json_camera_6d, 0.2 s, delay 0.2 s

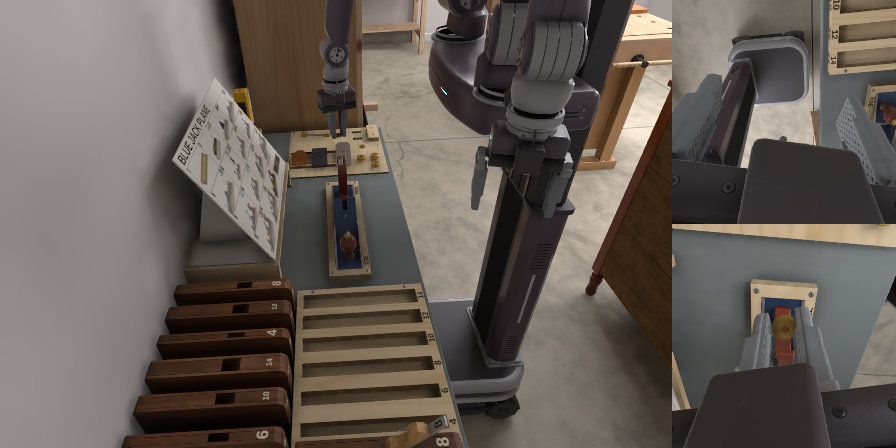R 6 -260 1221, 5 78 63, 95 -22 20, 19. L 267 -33 658, 4 78 63, -97 -12 22, 94. Base. Camera 716, -5 -78 -62
{"right": {"position": [0.006, -0.260, 1.221], "rotation": [-0.300, -0.589, 0.750, 0.953, -0.224, 0.204], "gripper": 0.019}, "left": {"position": [0.267, -0.033, 0.658], "rotation": [-0.241, 0.617, -0.749, -0.969, -0.118, 0.215], "gripper": 0.094}, "base": [0.000, 0.000, 0.000]}

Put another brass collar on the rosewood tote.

{"right": {"position": [0.013, -0.213, 1.167], "rotation": [-0.299, -0.580, 0.758, 0.953, -0.224, 0.204], "gripper": 0.015}, "left": {"position": [0.267, -0.032, 0.657], "rotation": [-0.241, 0.618, -0.748, -0.969, -0.118, 0.215], "gripper": 0.094}, "base": [0.000, 0.000, 0.000]}
